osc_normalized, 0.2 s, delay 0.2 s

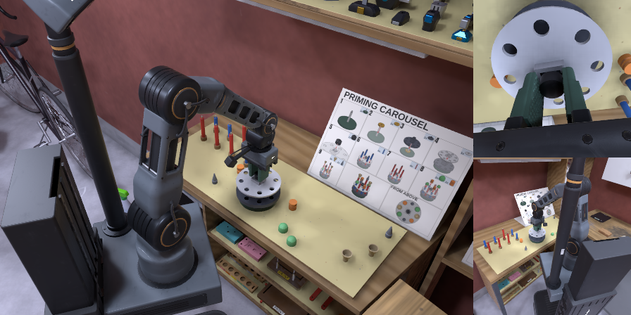R 364 180 113, 0 0 -100, -51 86 0, 24. Base. Camera 79 -675 922, 19 74 -64, 97 -26 -2

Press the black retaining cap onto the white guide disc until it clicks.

[0.000, 0.000, -0.011, 0.000, 0.000, 0.000, 0.76, 0.000, 0.000, 0.000]
